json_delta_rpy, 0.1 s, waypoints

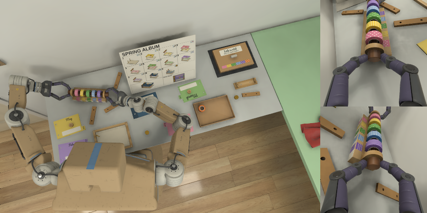R 475 90 55, 37 83 -41, 78 -4 63, 25, tips 0 -21 146, 0 20 147. L 492 328 56, 4 -79 -61, -99 5 -13, 23, tips 0 21 146, 0 -18 146. Base. Camera 101 -214 1264, 24 -1 -97, 0 -100 1

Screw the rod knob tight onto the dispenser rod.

{"right": {"position": {"x": 0.5, "y": 0.9, "z": 0.2}, "rotation": {"roll": 0.1, "pitch": 4.7, "yaw": 0.1}, "grip": 0.18, "thumb": {"thumb_x": 0.0, "thumb_y": 1.4, "thumb_z": 0.6}, "index": {"index_x": 0.0, "index_y": -1.1, "index_z": 0.4}}, "left": {"position": {"x": -2.0, "y": -0.2, "z": -2.0}, "rotation": {"roll": -0.2, "pitch": -4.5, "yaw": -0.3}, "grip": 0.05, "thumb": {"thumb_x": 0.0, "thumb_y": -17.9, "thumb_z": -7.9}, "index": {"index_x": 0.0, "index_y": 25.1, "index_z": -11.7}}, "base": {"forward": -0.1, "left": 0.6, "turn_left": 0.0}}
